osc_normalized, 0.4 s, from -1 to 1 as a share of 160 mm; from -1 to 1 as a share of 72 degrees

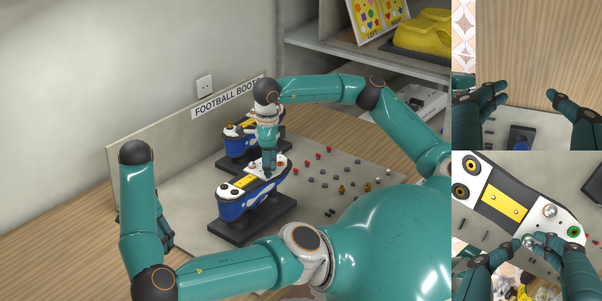R 469 52 171, 4 -3 -100, 79 -61 5, 18, tips 0 -18 145, 12 19 147, -12 16 146. L 349 458 177, 0 -1 -100, 91 41 0, 62, tips 0 40 145, 12 -39 146, -12 -39 147. Base. Camera -741 850 1076, 76 -42 -50, -51 -86 -5

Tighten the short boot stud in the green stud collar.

[-0.003, -0.006, 0.000, -0.001, 0.006, 0.355, 0.68, 0.000, -0.013, 0.006, 0.000, 0.000, 0.000, 0.000, 0.001, 0.006, 0.000, 0.000, 0.000, 0.000, 0.000, 0.000, 0.00, 0.000, 0.000, 0.000, 0.000, 0.000, 0.000, 0.000, 0.000, 0.000, 0.000, 0.000, 0.000]
